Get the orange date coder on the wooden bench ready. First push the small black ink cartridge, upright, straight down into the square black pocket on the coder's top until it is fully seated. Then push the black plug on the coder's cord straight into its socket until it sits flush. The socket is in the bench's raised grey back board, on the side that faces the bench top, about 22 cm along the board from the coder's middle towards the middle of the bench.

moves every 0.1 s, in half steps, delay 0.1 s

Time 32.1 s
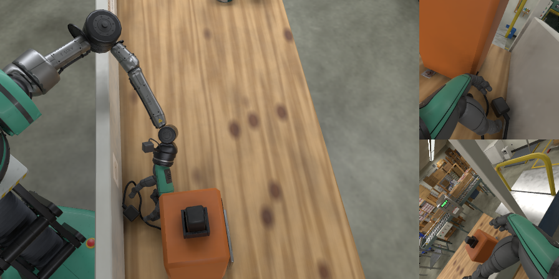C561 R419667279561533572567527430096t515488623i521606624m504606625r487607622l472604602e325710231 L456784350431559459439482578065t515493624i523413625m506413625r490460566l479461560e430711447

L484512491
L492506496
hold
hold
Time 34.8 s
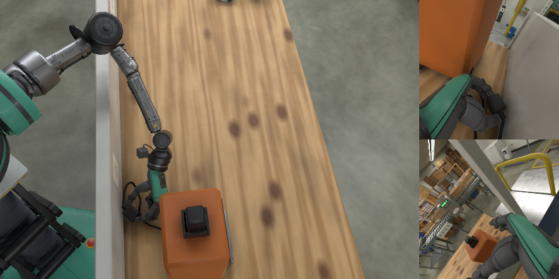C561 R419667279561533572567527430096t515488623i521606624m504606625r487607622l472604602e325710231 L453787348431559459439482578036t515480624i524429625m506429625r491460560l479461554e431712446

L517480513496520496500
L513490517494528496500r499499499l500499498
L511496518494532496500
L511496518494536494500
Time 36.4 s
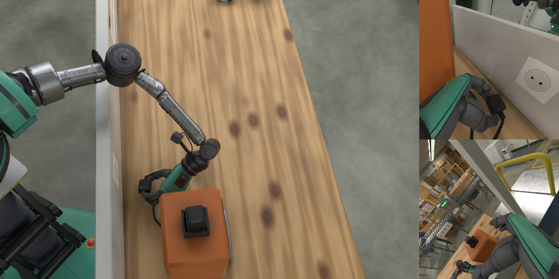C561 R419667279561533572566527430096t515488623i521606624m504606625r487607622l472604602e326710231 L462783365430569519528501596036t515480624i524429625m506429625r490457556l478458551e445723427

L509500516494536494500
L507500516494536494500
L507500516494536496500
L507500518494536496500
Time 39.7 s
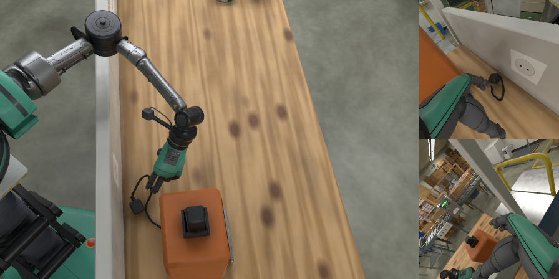C561 R419667279561533572567527430096t515488623i521606624m504606625r487607622l472604602e326710231 L468772373471594519524488596092t515507625i524400626m507400625r490460565l479461560e432710446

L502502506498462498500
L502502506500462500500
L504502506500462500500
L504504506500462500500
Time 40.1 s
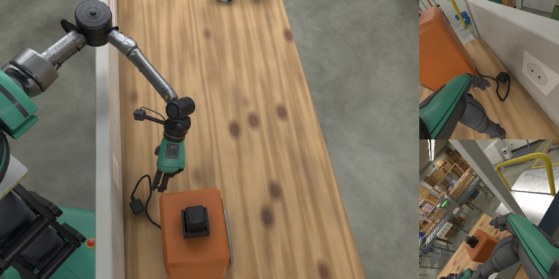C561 R419667279561533572567527430096t515488623i521606624m504606625r487607622l472604602e326710231 L468772374468594509492488599092t515507625i524400626m507400625r490460566l479461560e426706451

L502504504502462502500
L502504504502462502500
L502504504502466502500
L502504506502470502500e482498511
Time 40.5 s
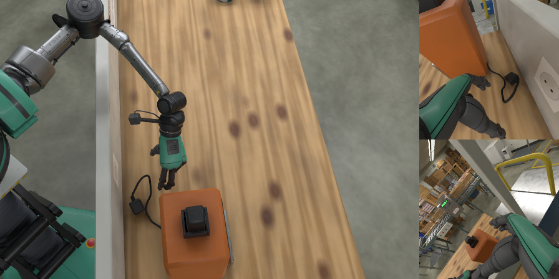C561 R419667279561533572567527430096t515488623i521606624m504606625r487607622l472604602e326710231 L469773375466594500465487593092t515507625i524400626m507400625r490460566l479461560e420703454

L502502504502478502500
L502500502502484500500
hold
L500500500500498500500
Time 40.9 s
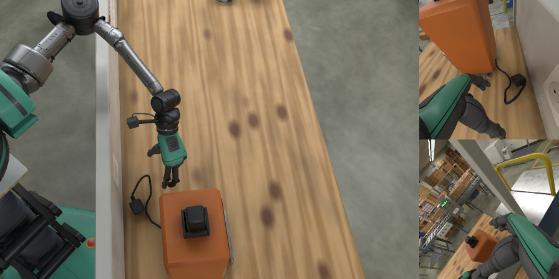C561 R418667279561533572567527430096t515488623i521606624m504606625r487607622l472604602e325710231 L469774376466594496450485585092t515507625i524400626m507400625r490460566l479461560e417702456

hold
hold
L500498500
R498490502 L500490500e502482498
R498476502e498478502 L500476500e504458496
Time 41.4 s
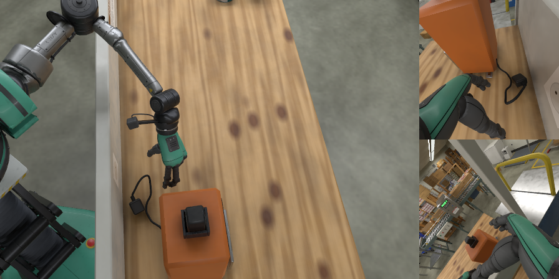C561 R419667279561533572567527430096t515488623i521606624m504606625r487607622l472604602e325710231 L469774376466594495448485584092t515507625i524400626m507400625r490460566l479461560e417702456

R498462502e494462504 L500464500e504442496
R498454500e492452504 L498454500e502436496
R498450500e496452504 L498450500e500442498
R500458500e498458504 L498456500e500450498
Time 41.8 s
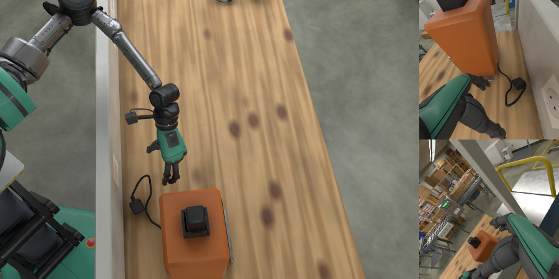C561 R418659280561533572567527430096t515488623i521606624m504606625r487607622l472604602e325702232 L469766376466594495448485584092t515507625i524400626m507400625r490460566l479461560e418691455

R502464500e496464504 L502462500e502456498
R502466498e494464504 L502466500e502456498
R500464498e494464504 L502464498e502456498
R500464500e496464502 L500464500e502456498
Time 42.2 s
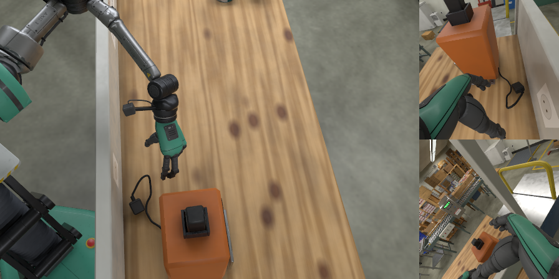C561 R418650280561533572567527430096t515488623i521606624m504606625r487607622l472604602e324693233 L469757376466594495448485584092t515507625i524400626m507400625r490460566l479461560e418681455

R500464500e496462502 L498462500e502454498
R500462500e496460502 L500462500e502450498
R500460498e496458502 L500460500e504448496
R502460498e496458502 L500460500e504444494
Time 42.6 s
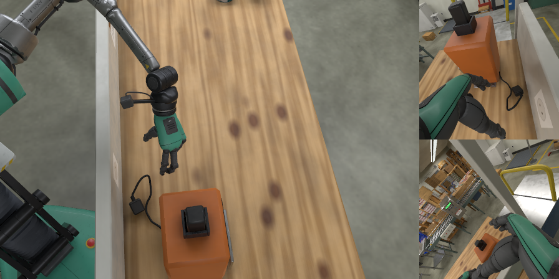C561 R418642279561533572567527430096t515488623i521606624m504606625r487607622l472604602e323685233 L469749376466594495448485584092t515507625i524400626m507400625r490460566l479461560e419671454

R502464500e494460500 L500464500e504444494
R500476500e490468500 L500476500e508450492
L500488500e506466492
R500498498
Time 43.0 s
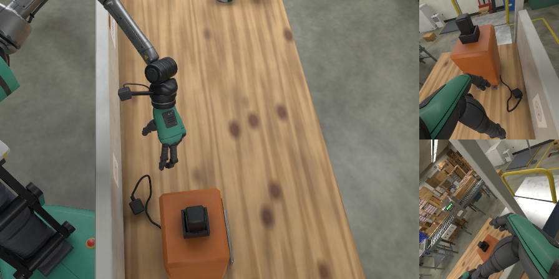C561 R419635279561533572567527430096t515488623i521606624m504606625r487607622l472604602e322677233 L469742376466594495448485584092t515507625i524400626m507400625r490460566l479461560e420659453

hold
hold
R500496502
Lt500498500i500502500m500502500
